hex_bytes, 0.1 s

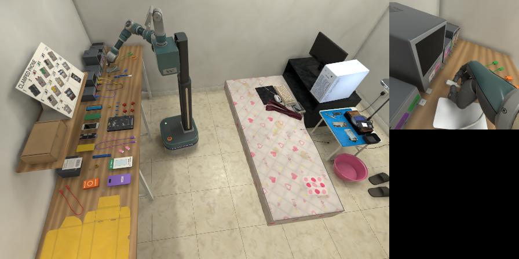R -864 1275 1769, -41 91 1, -12 -6 99, 2, tips 19 34 106, 18 57 109, 6 45 62, -10 43 56, -22 42 51. Base. Camera 1305, -1 80 60, 100 1 0

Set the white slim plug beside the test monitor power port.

8088018048028017F7FFF7FC7D98207F58268268008008007FC80D7F3800800800800800800
